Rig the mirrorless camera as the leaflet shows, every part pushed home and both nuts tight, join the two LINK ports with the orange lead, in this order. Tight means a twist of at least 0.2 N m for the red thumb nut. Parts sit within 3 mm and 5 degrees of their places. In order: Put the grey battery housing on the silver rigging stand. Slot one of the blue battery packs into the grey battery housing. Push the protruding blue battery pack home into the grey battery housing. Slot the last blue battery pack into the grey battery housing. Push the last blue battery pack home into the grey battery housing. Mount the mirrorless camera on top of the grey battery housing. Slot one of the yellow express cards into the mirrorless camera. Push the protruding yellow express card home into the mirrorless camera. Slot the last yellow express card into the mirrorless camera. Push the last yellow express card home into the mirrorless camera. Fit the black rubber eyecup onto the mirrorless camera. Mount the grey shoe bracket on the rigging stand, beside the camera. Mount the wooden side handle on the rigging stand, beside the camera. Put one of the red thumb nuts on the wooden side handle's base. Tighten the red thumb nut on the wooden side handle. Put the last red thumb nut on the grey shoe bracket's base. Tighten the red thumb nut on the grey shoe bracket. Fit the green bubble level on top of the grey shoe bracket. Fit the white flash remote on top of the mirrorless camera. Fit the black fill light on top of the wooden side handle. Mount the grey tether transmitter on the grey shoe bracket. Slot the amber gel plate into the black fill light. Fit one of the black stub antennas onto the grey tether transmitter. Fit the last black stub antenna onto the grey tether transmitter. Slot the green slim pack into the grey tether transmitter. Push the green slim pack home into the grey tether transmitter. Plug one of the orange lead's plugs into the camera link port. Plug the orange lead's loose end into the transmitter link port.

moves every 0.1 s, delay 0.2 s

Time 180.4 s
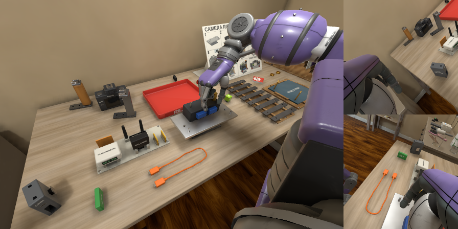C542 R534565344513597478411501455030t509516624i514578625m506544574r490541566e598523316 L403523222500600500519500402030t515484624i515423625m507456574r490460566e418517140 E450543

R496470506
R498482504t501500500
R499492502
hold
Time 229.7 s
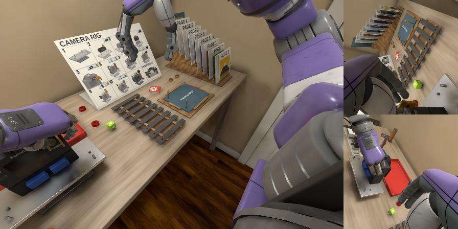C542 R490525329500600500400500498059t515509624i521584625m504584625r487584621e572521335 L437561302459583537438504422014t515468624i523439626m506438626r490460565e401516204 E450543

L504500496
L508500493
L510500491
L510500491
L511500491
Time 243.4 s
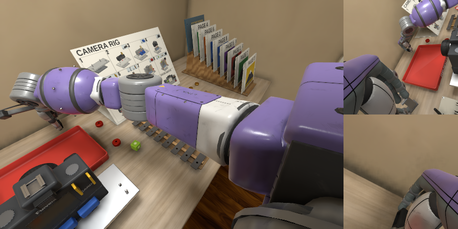C542 R393593345500600500432500573018t515524624i515569625m506544565r490541557e485543321 L404525223500600500519500402014t515468624i523439626m507438625r490460566e419518139 E450543

R521466482
R518473486r500501499
R510485492
R504493496
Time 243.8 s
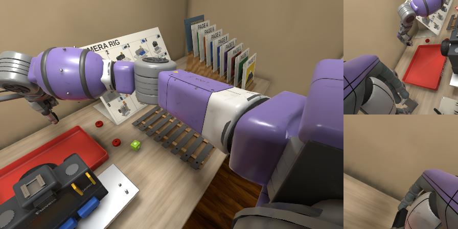C542 R400580339500600500432499573018t515524624i515569625m506545563r490542556e493538328 L404525223500600500519500402014t515468624i523439626m507438625r490460566e419518139 E450543

hold
R500500500
hold
B496500500
B485500500
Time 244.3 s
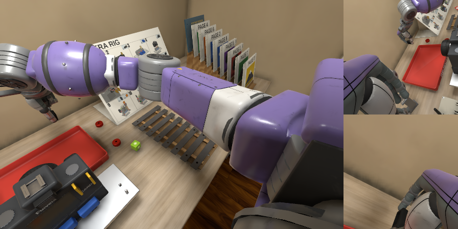C542 R401578338500600500432500573018t515524624i515569625m506545563r490543556e493538329 L404525223500600500519500402014t515468624i523439626m507438625r490460566e419518139 E450543

B469500501
B454500501
B445500501
B442500501
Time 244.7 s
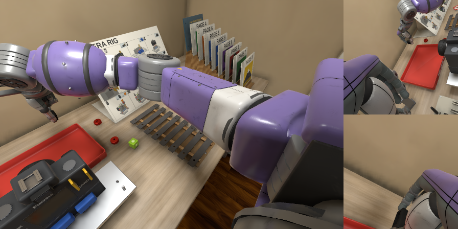C542 R402578338501600500432501573018t515524624i515569625m506545563r490543556e496538326 L404525223500600500519500402014t515468624i523439626m507438625r490460566e422518136 E450543

B446500501
B454500501
B466500500
B483500500
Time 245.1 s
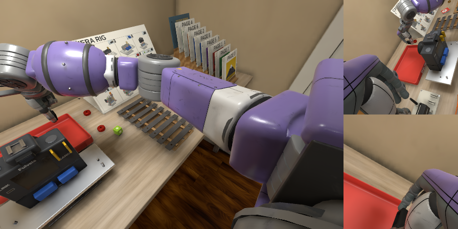C542 R401578338500600500432500573018t515524624i515569625m506545563r490543556e495538327 L404525223500600500519500402014t515468624i523439626m507438625r490460566e420518137 E450543

hold
hold
hold
hold
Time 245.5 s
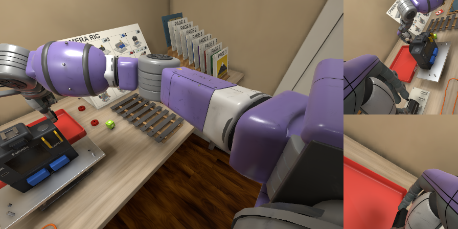C542 R401578338500600500432500573018t515524624i515569625m506545563r490543556e493538329 L404525223500600500519500402014t515468624i523439626m507438625r490460566e419518139 E450543

hold
hold
hold
R511496495501495500500
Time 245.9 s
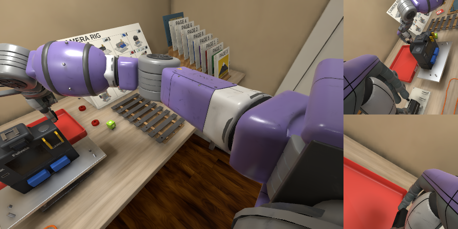C542 R401578338500600500432500573018t515524624i515569625m506545563r490543556e493538329 L404525223500600500519500402014t515468624i523439626m507438625r490460566e419518139 E450543

R523491490503489500500
R536486485504483501500
R544483481504479501500
R548482479505477501500e552494521
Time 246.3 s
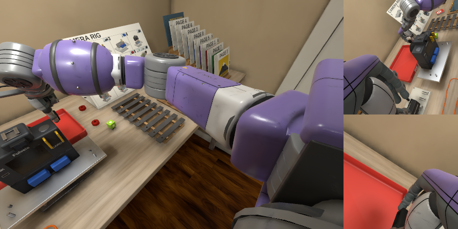C542 R407576336500600503425498566018t515524624i515569625m506545563r490543556e502538334 L404525223500600500519500402014t515468624i523439626m507438625r490460566e419518139 E450543

R549482478505476500500e551491517
R549482478505476500500e551491513
R548482478504477500500e550492509
R548482478505476500500e549490505
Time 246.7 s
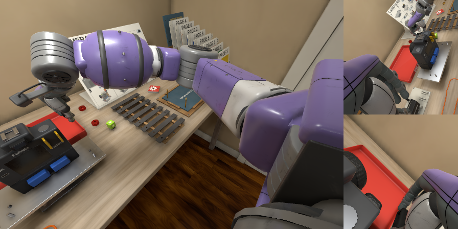C542 R427568327496599510408492538018t515524624i515569625m506545563r490543556e524535342 L404525223500600500519500402014t515468624i523439626m507438625r490460566e419518139 E450543

R545482476505475500500
R535484471506474500500
R522486466507472499500
R504490460507471498500
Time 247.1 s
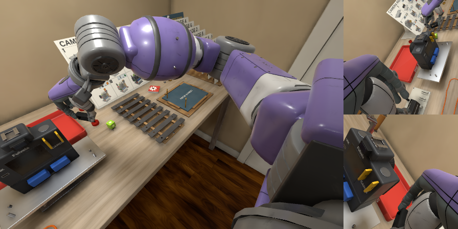C542 R446561318490598515401489504018t515524624i515569625m506545563r490543556e541532343 L404525223500600500519500402014t515468624i523439626m507438625r490460566e419518139 E450543

R487494457507472498500
R474497455508474498500e451496499
R468499458508476498500e447493496
R465500462508478498500
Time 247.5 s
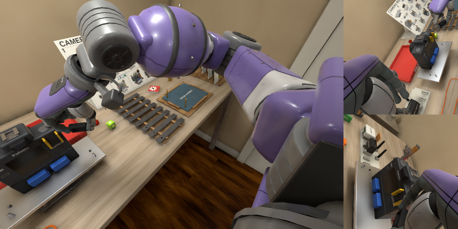C542 R446557302484596521407493464018t515524624i515569625m506545563r490543556e531530343 L404525223500600500519500402014t515468624i523439626m507438625r490460566e419518139 E450543

R467500470506481499500
R475500486503489499500
R484500500501496500500
R493500505
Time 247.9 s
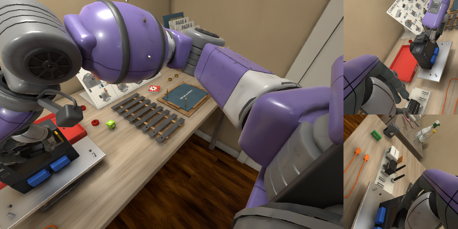C542 R432557288480594526422500438018t515524624i515569625m506545563r490543556e513528339 L404525223500600500519500402014t515468624i523439626m507438625r490460566e419518139 E450543

hold
hold
hold
E508499
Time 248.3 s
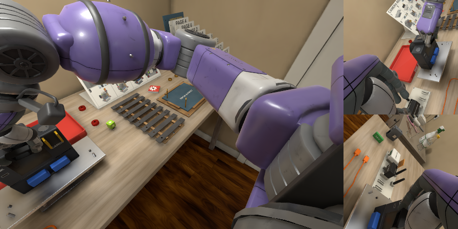C542 R429557289479594526422500437019t515523624i515570625m506545563r490543556e512529339 L404525223500600500519500402014t515468624i523439626m507438625r490460566e419518139 E450543

E530498
E563496
E597494
E623493
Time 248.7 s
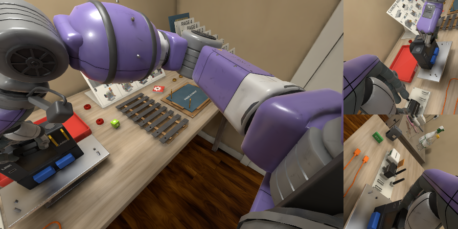C542 R435557295482594528417500445020t515523624i515570625m506545563r490543556e522529337 L403525232500600500510500400014t515468624i523439626m507438625r490460566e410518147 E455543

E633492
E628492
Rt500519496 E608493
E575496
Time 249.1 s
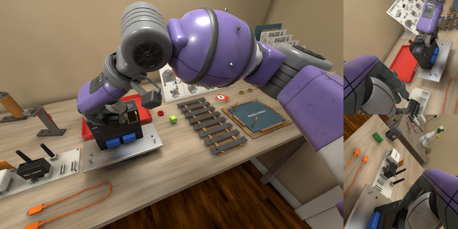C540 R476558320498594533400500493020t515523624i515570625m506545563r490543556e572529313 L417526281500600500459500409014t515468624i523439626m507438625r490460566e380519203 E485541

hold
hold
hold
hold
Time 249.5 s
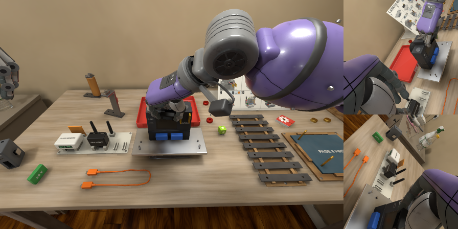C539 R499558323507594533402500519020t514522624i515569625m506545563r490543556e590530293 L432526301500600500437500422014t515468624i523439626m507438625r490460566e377519235 E500540

Rt502520495
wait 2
R500500501499500500500
R499500502498499501500
R499500503498498501500
R500501503498499500500
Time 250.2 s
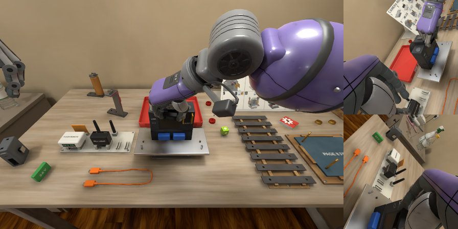C539 R499558324507595532402500519020t514522624i515570625m506545563r490543556e591530292 L432526301500600500437500422014t515468624i523439626m507438625r490460566e377519236 E500540

R500500502
R500500502500500500500
R500498502
R500496502
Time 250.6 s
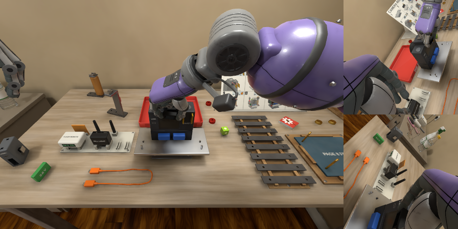C539 R499558325506595529402501518020t514522624i515570625m506545563r490543556e590530292 L432526301500600500437500422014t515468624i523439626m507438625r490460566e377519236 E500540

R501496501
R502497500t503520495
R503498500499499500500
R504499500497498500500
